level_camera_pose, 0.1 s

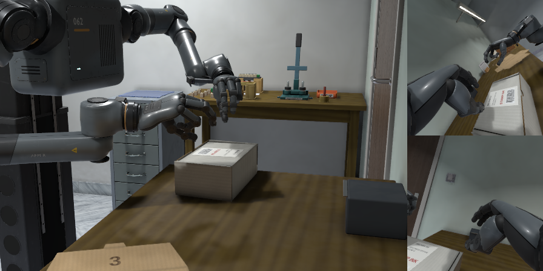R -8 215 1025, 76 58 29, 65 -69 -32, 46, tips 17 15 124, 26 78 125, 6 78 125, -13 40 67. L 59 221 1241, 9 82 -56, -14 57 81, 37, tips 16 -20 124, 26 -73 125, 6 -74 125, -13 -40 67. Base. Camera 1192, 0 22 97, 100 1 0
R498554506576558529565431468046t500500500i500500500m500500500r500500500 L515555560509582444486557581037t500500500i500500500m500500500r500500500 B500500500

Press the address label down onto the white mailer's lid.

Ri501500500 L520552567509582444486557581042t500503500i500497500m500497500
